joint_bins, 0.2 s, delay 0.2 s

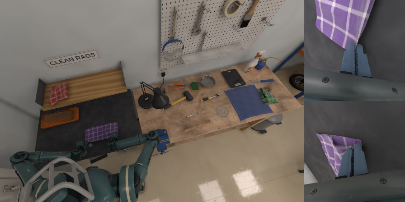R joints 65 31 -99 122 -157 83 2, 420 -60 20, 60 7 -80, -79 -8 -60, 2. L joints 85 49 -125 133 21 -76 22, 395 196 20, 60 7 -80, -79 -8 -60, 2. Torso joints 474. Base. Camera 59 -371 1218, 47 -3 -88, -14 -99 -4

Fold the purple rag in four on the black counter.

129 128 129 127 130 128 127 37 129 129 129 128 130 129 127 38 128 128 128 128
